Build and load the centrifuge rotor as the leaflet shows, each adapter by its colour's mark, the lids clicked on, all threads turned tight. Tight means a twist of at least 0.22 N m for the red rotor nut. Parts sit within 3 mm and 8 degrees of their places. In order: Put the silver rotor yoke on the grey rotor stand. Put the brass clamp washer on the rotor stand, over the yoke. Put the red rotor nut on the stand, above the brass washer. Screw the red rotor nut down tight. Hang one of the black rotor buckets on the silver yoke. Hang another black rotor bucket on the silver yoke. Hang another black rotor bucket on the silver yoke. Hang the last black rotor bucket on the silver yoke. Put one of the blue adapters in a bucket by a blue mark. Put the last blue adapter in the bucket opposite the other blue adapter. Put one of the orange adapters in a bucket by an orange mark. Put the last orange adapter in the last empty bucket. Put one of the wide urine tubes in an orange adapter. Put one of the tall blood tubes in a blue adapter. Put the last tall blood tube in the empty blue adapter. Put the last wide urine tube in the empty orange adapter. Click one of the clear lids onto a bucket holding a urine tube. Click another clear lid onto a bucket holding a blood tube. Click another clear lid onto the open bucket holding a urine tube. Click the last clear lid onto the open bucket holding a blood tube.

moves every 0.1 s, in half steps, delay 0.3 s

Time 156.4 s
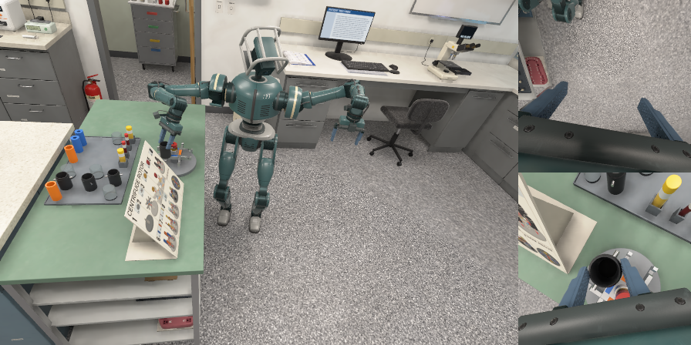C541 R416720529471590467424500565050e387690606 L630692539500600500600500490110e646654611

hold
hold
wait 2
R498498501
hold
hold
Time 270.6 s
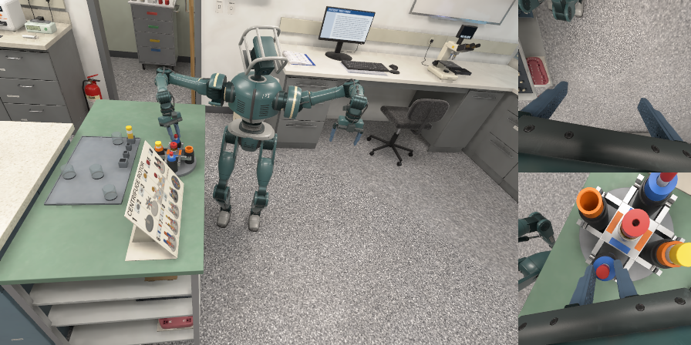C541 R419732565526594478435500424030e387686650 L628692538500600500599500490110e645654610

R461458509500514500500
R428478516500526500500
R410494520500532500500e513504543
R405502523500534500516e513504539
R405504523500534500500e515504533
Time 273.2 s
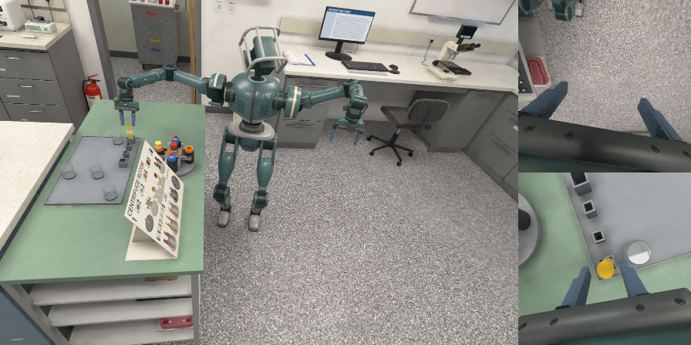C541 R352732580501594465400500497046e392686663 L628692538500600500599500490110e645654610

hold
hold
R500500500500500500460
R500500500500500500460
R500500500500500500460
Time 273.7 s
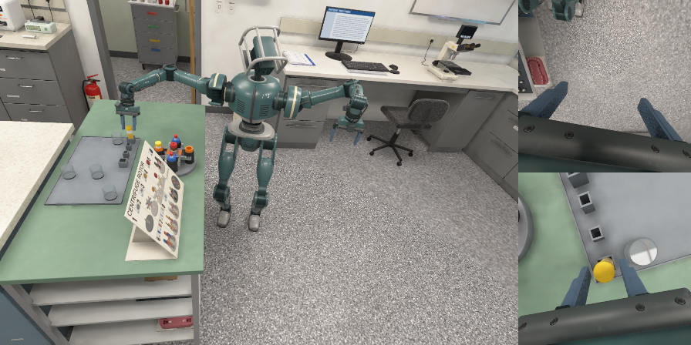C541 R352738581501594466400499497046e392686663 L628692538500600500599500490110e645654610

hold
hold
hold
R500498500
R500482500e498506501
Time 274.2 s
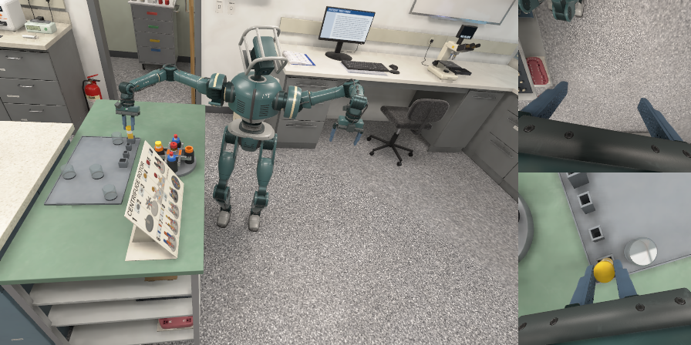C541 R352738581501594466400499497029e392686663 L628692538500600500599500490110e645654610

R500464500e500506500
R500450500
R500446500
R500466500
R499488498
hold
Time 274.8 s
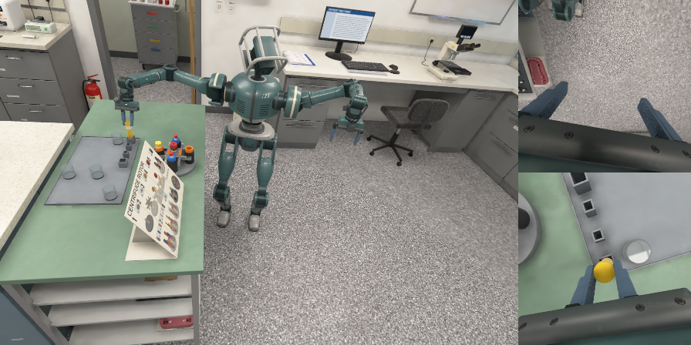C541 R352729581500594466400499497029e392687663 L628692538500600500599500490110e645653610

R500500500
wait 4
R501500502
hold
hold
hold
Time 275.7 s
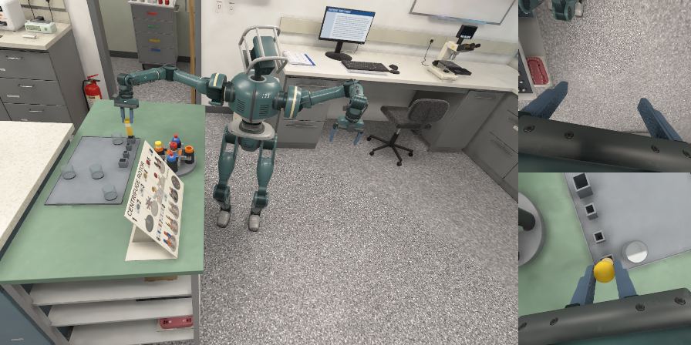C541 R352726581501594466400499497029e392686662 L628692538500600500599500490110e645653610

R530490487500492500500
R564478475499482498500
R585470467500476500500e498504497
R595466461500474500500e494506490
R597466460499472498500e494502482
R600466461499472498500e488500475
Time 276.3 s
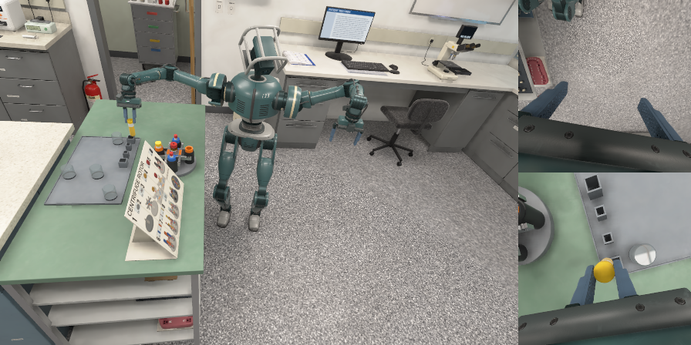C541 R359724578503594466400499490029e392686663 L628692538500600500599500490110e645653610

R600466461501472497500e483502463
R600466461501472497500
R598466462499474498500
R600466461500472500500
R600466461500472500500
